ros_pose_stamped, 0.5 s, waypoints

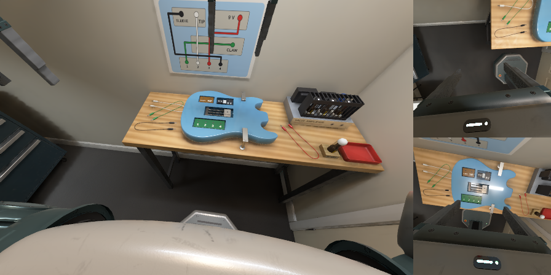R 602 -15 343, 0 0 -100, 0 -100 0, 128. L 401 521 325, 1 -3 -100, 9 -100 3, 128. Base. Camera 127 12 534, 58 7 -81, 12 -99 0
right_pose: {position: {x: 0.6021, y: -0.0150, z: 0.3428}, orientation: {x: 1.000, y: -0.001, z: -0.001, w: 0.001}}
right_gripper: {position: 0.1280}
left_pose: {position: {x: 0.4006, y: 0.5209, z: 0.3252}, orientation: {x: 0.999, y: 0.047, z: 0.004, w: 0.015}}
left_gripper: {position: 0.1280}
base: {forward: 0.0000, left: 0.0000, turn_left: 0.000}

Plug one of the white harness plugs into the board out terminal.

right_pose: {position: {x: 0.6022, y: -0.0149, z: 0.3427}, orientation: {x: 1.000, y: -0.001, z: -0.001, w: 0.001}}
left_pose: {position: {x: 0.3861, y: 0.5420, z: 0.2795}, orientation: {x: 0.976, y: 0.206, z: 0.010, w: 0.071}}
